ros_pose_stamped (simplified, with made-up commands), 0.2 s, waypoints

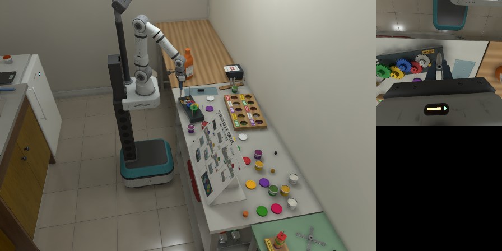R 329 -135 152, 1 0 -100, -13 99 0, 14. Base. Camera 25 -1991 1462, 14 73 -67, 98 -18 1
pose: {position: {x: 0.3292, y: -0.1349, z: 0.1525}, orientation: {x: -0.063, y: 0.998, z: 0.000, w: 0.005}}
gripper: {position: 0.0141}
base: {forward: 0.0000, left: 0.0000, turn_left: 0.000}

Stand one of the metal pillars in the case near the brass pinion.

pose: {position: {x: 0.3296, y: -0.1349, z: 0.1162}, orientation: {x: -0.063, y: 0.998, z: -0.001, w: 0.006}}
gripper: {position: 0.0095}
base: {forward: 0.0004, left: 0.0000, turn_left: 0.000}
